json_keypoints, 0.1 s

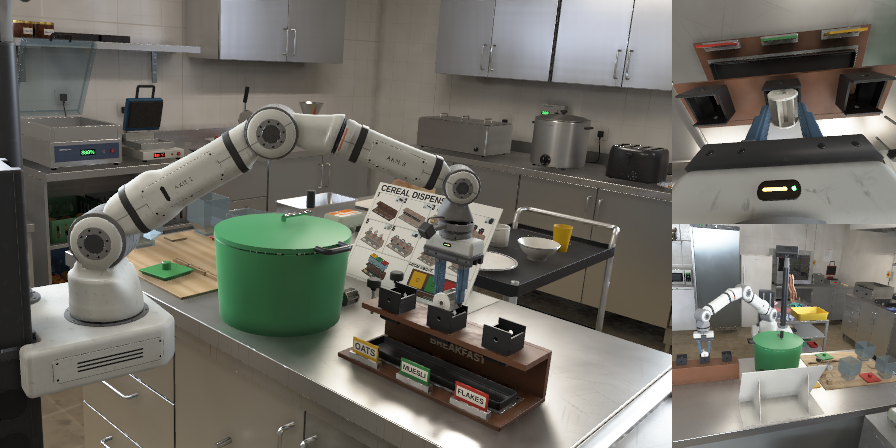R 602 -435 180, 0 0 -100, -15 99 0, 39. Base. Camera -387 -1312 641, 60 76 -25, 79 -61 5
{"arm": {"points": [601.1, -435.4, 300.0, 605.9, -464.6, 180.0, 597.3, -406.2, 180.0]}, "base": [0.0, 0.0, 0.000]}

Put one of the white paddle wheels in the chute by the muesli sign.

{"arm": {"points": [601.3, -435.5, 286.0, 603.5, -446.1, 166.0, 600.4, -425.0, 166.0]}, "base": [0.1, 0.0, 0.000]}
